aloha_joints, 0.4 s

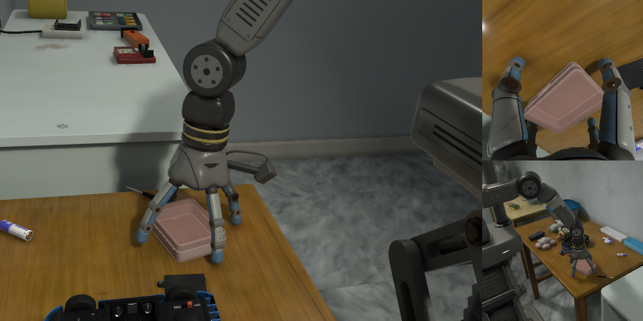R joints -65 73 76 8 26 -49, 200 422 16, -2 10 -100, -29 95 10, 126, tips 0 -74 122, 72 0 123, 0 72 123, -72 0 123. Torso joints 242. Camera -399 555 420, 85 -28 -44, -27 -96 8
[-1.136, 1.276, 1.331, 0.137, 0.459, -0.847, 1.00, 0.000, -0.074, 0.122, 0.072, 0.000, 0.123, 0.000, 0.072, 0.123, -0.072, 0.000, 0.123, 0.242]

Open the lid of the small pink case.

[-1.147, 1.272, 1.303, 0.079, 0.523, -0.783, 0.96, 0.000, -0.067, 0.124, 0.067, 0.000, 0.123, 0.000, 0.067, 0.123, -0.067, 0.000, 0.123, 0.242]
